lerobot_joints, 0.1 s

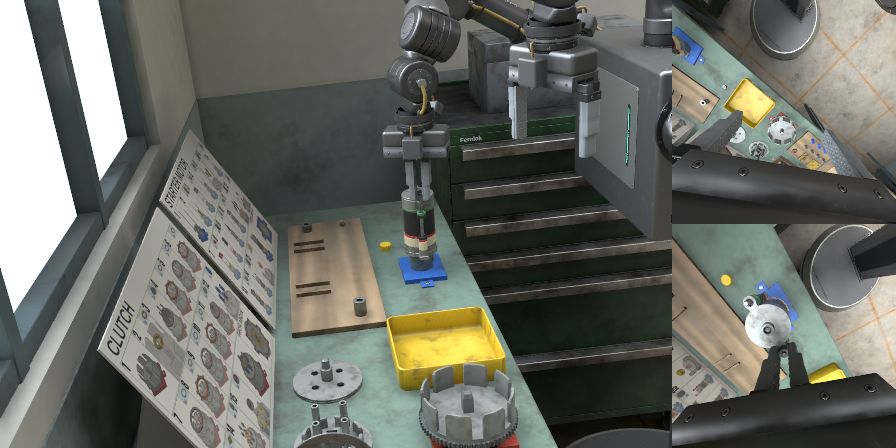R joints 124 9 -110 110 -65 27 121, 453 -63 976, 0 0 -100, -94 35 0, 12. L joints 162 41 -113 130 -78 58 -157, 319 271 1160, 0 0 -100, -47 88 0, 110. Torso joints 637. Base. Camera 638 1266 1490, -2 -92 -39, -99 6 -10
{"right_j1.pos": 124.4, "right_j2.pos": 9.0, "right_j3.pos": -109.9, "right_j4.pos": 110.1, "right_j5.pos": -64.7, "right_j6.pos": 27.1, "right_j7.pos": 121.5, "right_grip.pos": 11, "left_j1.pos": 162.3, "left_j2.pos": 40.6, "left_j3.pos": -112.6, "left_j4.pos": 129.8, "left_j5.pos": -77.5, "left_j6.pos": 58.0, "left_j7.pos": -157.3, "left_grip.pos": 100, "t1.pos": 636.7, "forward.pos": 0.0, "left.pos": 0.0, "turn_left.pos": 0.0}

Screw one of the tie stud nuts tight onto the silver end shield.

{"right_j1.pos": 123.1, "right_j2.pos": 9.3, "right_j3.pos": -108.0, "right_j4.pos": 110.0, "right_j5.pos": -66.9, "right_j6.pos": 26.5, "right_j7.pos": 137.7, "right_grip.pos": 0, "left_j1.pos": 162.4, "left_j2.pos": 40.7, "left_j3.pos": -112.6, "left_j4.pos": 129.9, "left_j5.pos": -77.5, "left_j6.pos": 58.0, "left_j7.pos": -157.3, "left_grip.pos": 100, "t1.pos": 636.7, "forward.pos": 0.1, "left.pos": 0.0, "turn_left.pos": 0.0}
